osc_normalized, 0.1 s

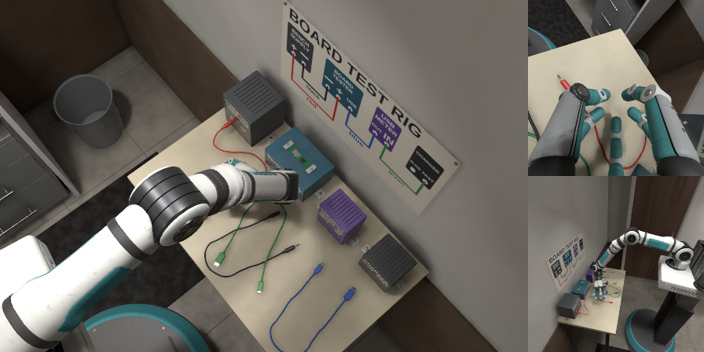R 554 240 78, -37 61 -70, 92 31 -22, 39, tips 0 -28 147, 26 -8 147, 16 22 147, -16 22 147, -26 -8 147. Base. Camera 385 -274 1369, 20 33 -92, 85 -53 -1

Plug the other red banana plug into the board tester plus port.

[-0.028, -0.042, -0.019, -0.011, -0.015, 0.173, 0.51, 0.000, 0.000, 0.000, 0.000, 0.000, 0.000, 0.000, 0.000, 0.000, 0.000, 0.000, 0.000, 0.000, 0.000, 0.000, 0.000, 0.000, 0.000]
